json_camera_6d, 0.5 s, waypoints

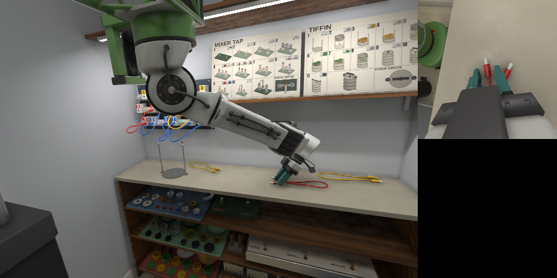R 339 203 921, -52 82 25, 5 -26 96, 33. Base. Camera 476, -7 -96 -26
{"arm": {"position": [0.339, 0.203, 0.921], "rotation": [-0.851, -0.516, -0.098, 0.048, -0.263, 0.964], "gripper": 0.033}, "base": [0.000, 0.000, 0.000]}

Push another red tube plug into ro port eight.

{"arm": {"position": [0.339, 0.203, 0.921], "rotation": [-0.851, -0.516, -0.098, 0.048, -0.262, 0.964], "gripper": 0.000}, "base": [0.000, 0.000, 0.000]}
